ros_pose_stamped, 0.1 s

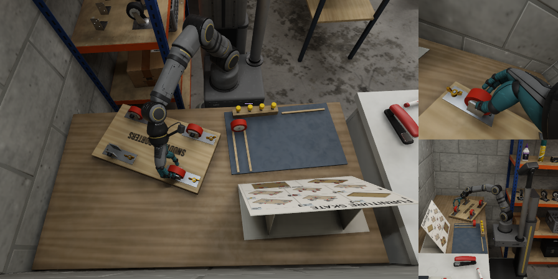R 562 -198 93, 14 36 -92, 92 -39 -1, 29, tips 13 17 105, 21 58 106, 6 59 106. Base. Camera 842 -33 890, -44 -4 -90, 1 100 -5
pose: {position: {x: 0.5624, y: -0.1977, z: 0.0934}, orientation: {x: -0.818, y: -0.539, z: -0.163, w: 0.115}}
gripper: {position: 0.0289}
thumb: {thumb_x: 0.0129, thumb_y: 0.0170, thumb_z: 0.1048}
index: {index_x: 0.0208, index_y: 0.0584, index_z: 0.1060}
middle: {middle_x: 0.0055, middle_y: 0.0586, middle_z: 0.1055}
base: {forward: 0.0000, left: 0.0000, turn_left: 0.000}

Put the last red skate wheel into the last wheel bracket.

pose: {position: {x: 0.5618, y: -0.1852, z: 0.1198}, orientation: {x: -0.816, y: -0.554, z: -0.133, w: 0.095}}
gripper: {position: 0.0484}
thumb: {thumb_x: 0.0129, thumb_y: 0.0090, thumb_z: 0.1048}
index: {index_x: 0.0208, index_y: 0.0697, index_z: 0.1059}
middle: {middle_x: 0.0055, middle_y: 0.0693, middle_z: 0.1055}
base: {forward: 0.0000, left: 0.0001, turn_left: 0.000}
